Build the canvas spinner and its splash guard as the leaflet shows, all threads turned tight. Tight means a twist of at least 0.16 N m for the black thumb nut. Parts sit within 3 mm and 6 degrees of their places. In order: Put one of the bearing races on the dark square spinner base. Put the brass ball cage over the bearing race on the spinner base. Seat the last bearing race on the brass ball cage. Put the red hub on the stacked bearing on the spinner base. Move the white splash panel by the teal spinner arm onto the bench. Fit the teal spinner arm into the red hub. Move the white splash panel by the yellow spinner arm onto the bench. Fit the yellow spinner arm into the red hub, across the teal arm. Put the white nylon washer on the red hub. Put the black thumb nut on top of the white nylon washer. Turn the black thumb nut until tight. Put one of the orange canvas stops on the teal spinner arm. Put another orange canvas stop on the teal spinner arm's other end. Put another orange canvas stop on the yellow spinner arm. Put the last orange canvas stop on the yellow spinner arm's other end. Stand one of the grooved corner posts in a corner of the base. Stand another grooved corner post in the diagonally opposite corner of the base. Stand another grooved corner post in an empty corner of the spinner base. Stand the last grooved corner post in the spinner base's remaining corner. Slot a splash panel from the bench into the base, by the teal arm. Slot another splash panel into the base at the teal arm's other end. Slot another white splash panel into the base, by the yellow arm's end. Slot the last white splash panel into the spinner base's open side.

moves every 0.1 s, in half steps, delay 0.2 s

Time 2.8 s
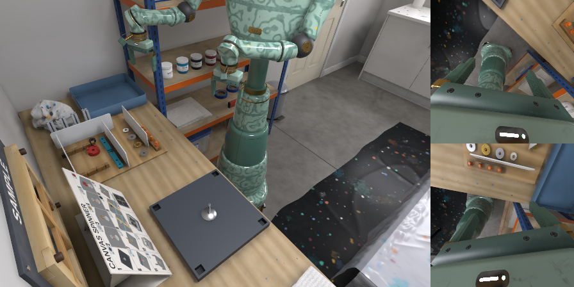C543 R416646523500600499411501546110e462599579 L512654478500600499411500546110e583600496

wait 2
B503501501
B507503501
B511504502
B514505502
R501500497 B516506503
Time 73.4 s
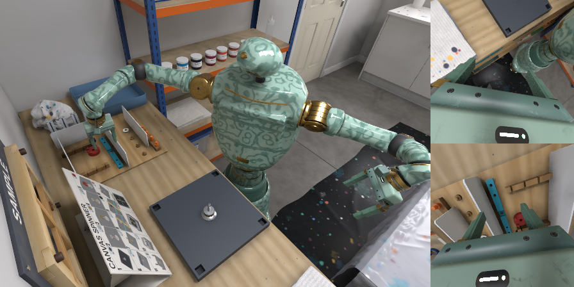C543 R376703453500600500419500442076e413644516 L610668365444583506511500599110e672656417

R427556543500486500500
R439558535500488500500
R450550529501490502500
R464538522501492502500
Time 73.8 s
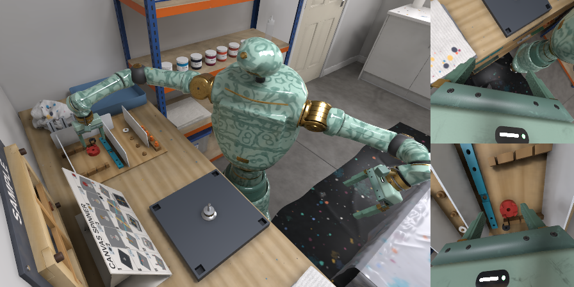C543 R362711462500600499424500435076e413650514 L610668365444583506511500599110e672656417

R476528514
R489516505
R497506499500498500500
hold
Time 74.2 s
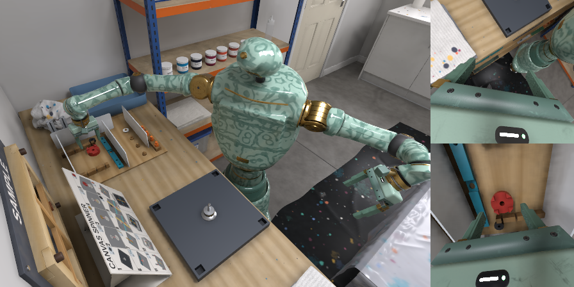C543 R354718467500600500427500432076e412658511 L610668365444583506511500599110e672656417

hold
R503510498
R503522498500502500500
R503532498
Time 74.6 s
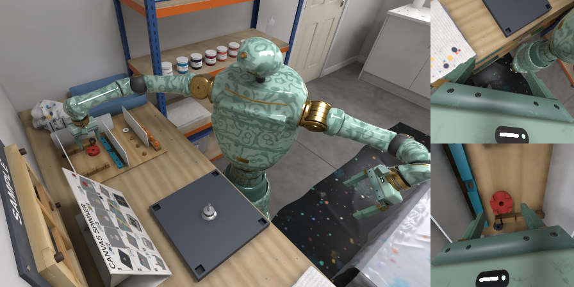C543 R354719466500600500428499431076e412659510 L610668365444583506511500599110e672656417

R503538498501502502500
R503538498
R503534501
R501526502
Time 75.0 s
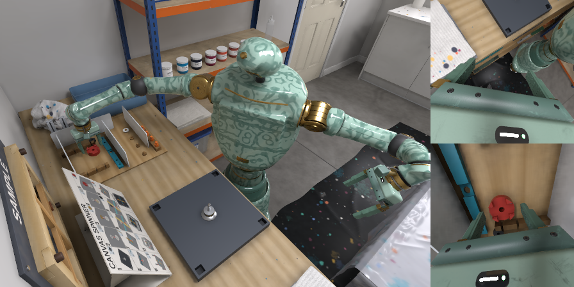C543 R355726466499600500427500432076e413662509 L610668365444583506511500599110e672656417

R500516500
R500508500
hold
hold
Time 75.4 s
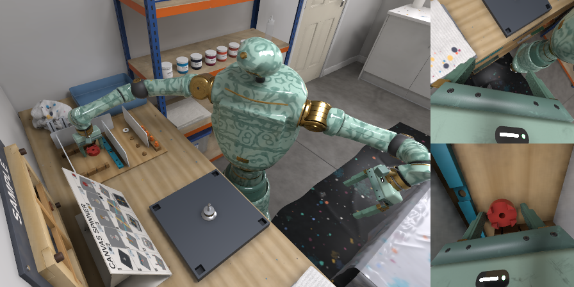C543 R355731466499600500427499432076e413665508 L610668365444583506511500599110e672656417

hold
R500498500500500500475
hold
hold
hold
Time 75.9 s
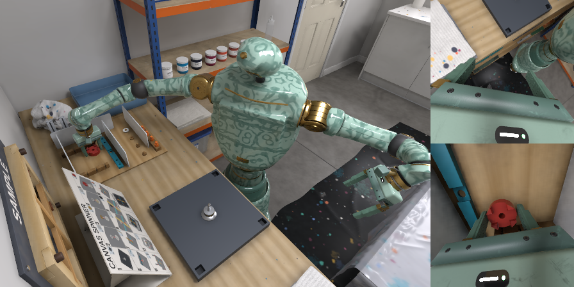C543 R355731466499600500427499432057e413665508 L610668365444583506511500599110e672656417

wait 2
R501490502
R501478502
R500460500
R505446497
R524438486
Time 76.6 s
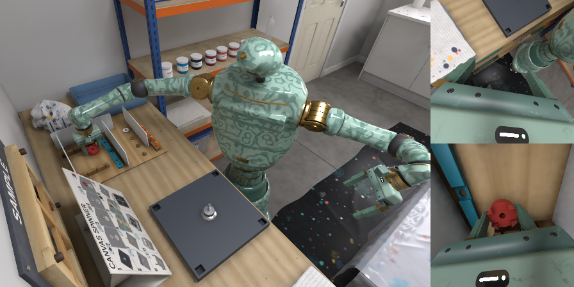C543 R355729466499600500427499432057e413664509 L610668365444583506511500599110e672656417

R546436476499502498500
R566438465
R579440456
R584444452
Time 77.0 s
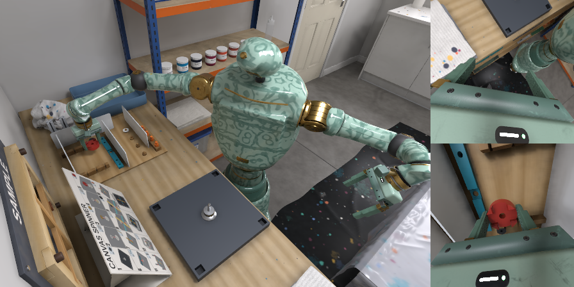C543 R360717463499600500426499432057e412655513 L610668365444583506511500599110e672656417

R585446454501502497500
R586458453
R590472448500502500500
R594486446
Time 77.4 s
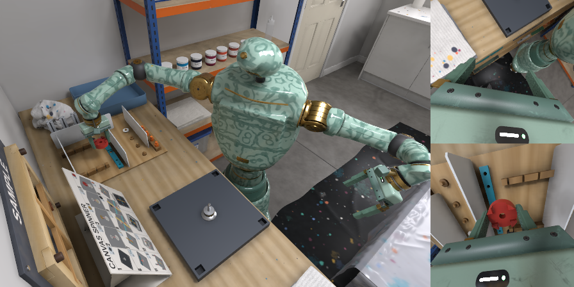C543 R377705453499600500426500433057e413645516 L610668365444583506511500599110e672656417

R594496446499502498500
R595500444
R595500444
R595498444500502500500
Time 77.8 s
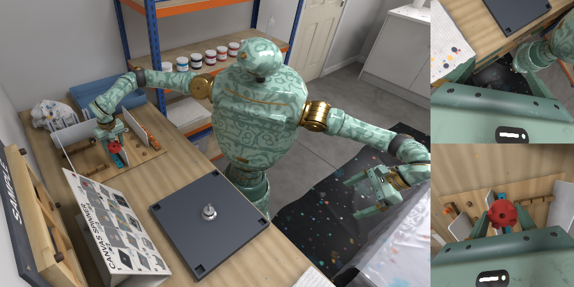C543 R397701442499600500425500434057e412655512 L610668365444583506511500599110e672656417

R595500444
R595500444
R595500444499502498500
R595500447e509524421
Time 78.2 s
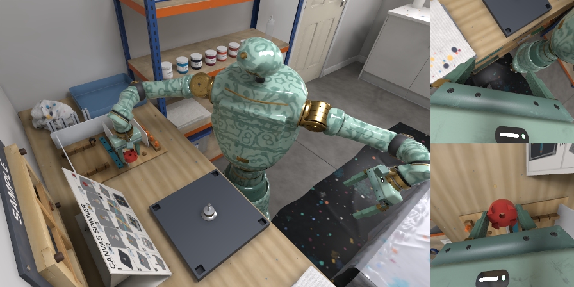C543 R417701430499600501424500435057e412665499 L610668365444583506511500599110e672656417

R595500447e511514420
R595500447499502498500e513500416
R596500446e518500413
R596500446e525504410
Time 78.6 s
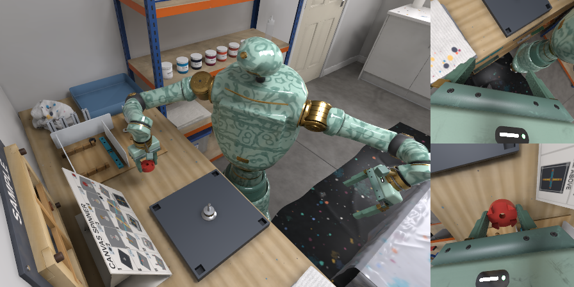C543 R437702418499600501424500435057e413669482 L610668365444583506511500599110e672656417

R594500446499502498500e534504409
R594500446e541502411
R595500447e548502414
R595500447499502498500e554504417
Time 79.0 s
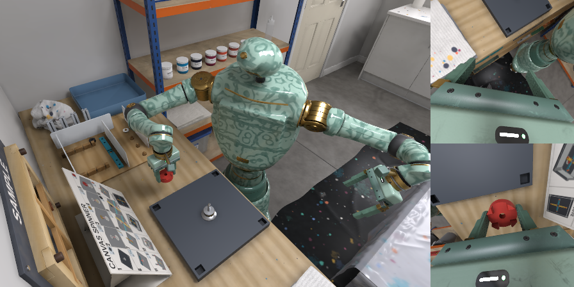C543 R458702406499600501423500436057e418669462 L610668364444583506511500599110e672656417

R595500447
R593500448499502498500
R589500449
R577500457e564504444
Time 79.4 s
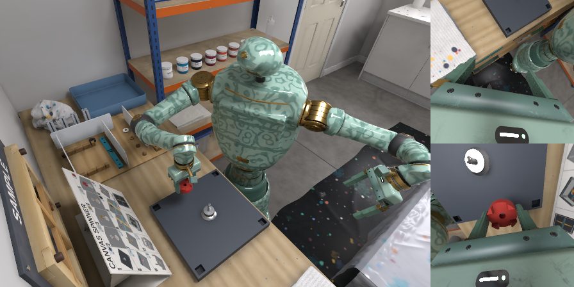C543 R478702395499600501422500437057e430669443 L610668364444583506511500599110e672656417

R563500464e555508457
R547500473499502498500e543506471
R532500480
R518500490
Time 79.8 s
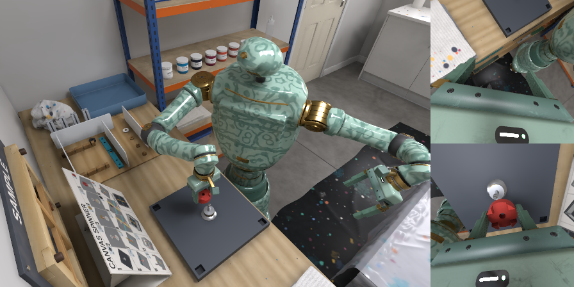C543 R494702385499600501422500438057e443668431 L610668364444583506511500599110e672656417

R506500498
hold
hold
hold
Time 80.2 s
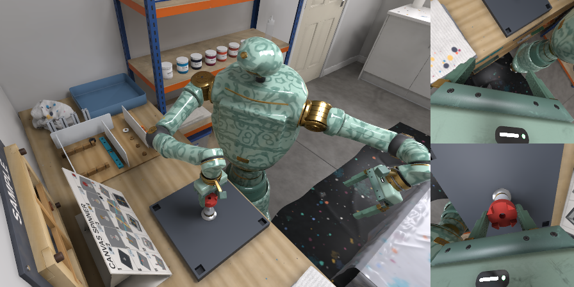C543 R499703382500600500421500438057e447668428 L610668364444583506511500599110e672656417

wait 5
R499498503
hold
hold
hold
R500506500
R500514500500498500500
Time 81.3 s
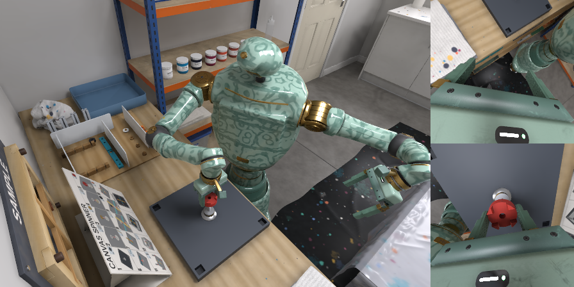C543 R499702382500600501421500438057e447668428 L610668364444583506511500599110e672656417

R501520502
R501522502497498499500
R501522502
R500522500
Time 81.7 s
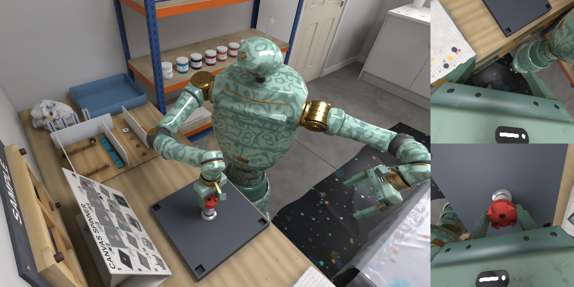C543 R499706382500600501422500437057e448671429 L610668364444583506511500599110e672656417

R500518500
R500516500
R500510500
R500508500
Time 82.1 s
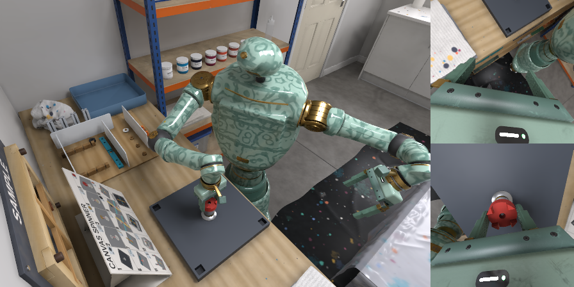C543 R499711382500600500422500437057e448676430 L610668364444583506511500599110e672656417

hold
hold
hold
R500506500
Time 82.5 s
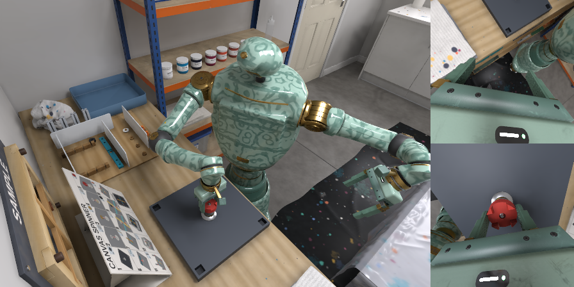C543 R499712382500600500422500437057e448676430 L610668365444583506511500599110e672656417

R498516501e506520505
R498524501
R500526500
R500522500
R498516501
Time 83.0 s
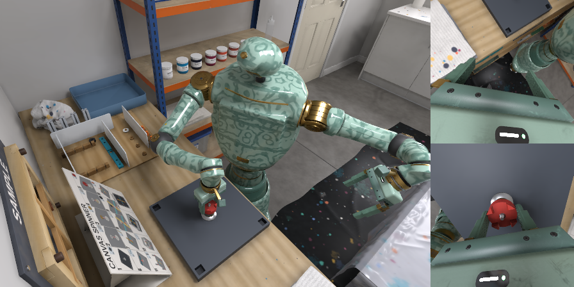C543 R499715382500600500422500437057e449680431 L610668365444583506511500599110e672656417

hold
R500502500
hold
hold
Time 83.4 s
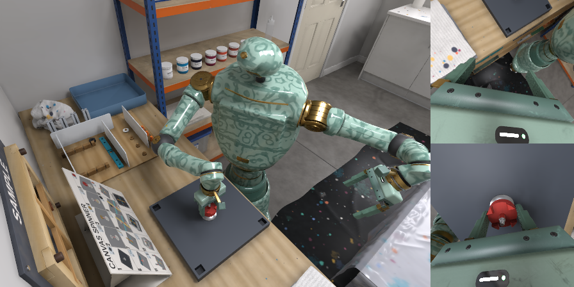C543 R499719382500600500422500437057e450682432 L610668365444583506511500599110e672656417

R500500500
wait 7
R500500500500500500519
hold
hold
hold
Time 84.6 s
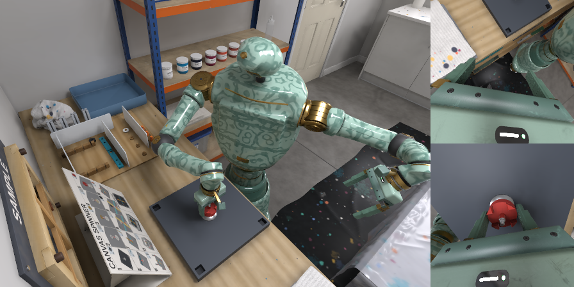C543 R499719382500600500422500437074e450682432 L610668365444583506511500599110e672656417

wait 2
R501490502
R499478503
R493460505
R485450510
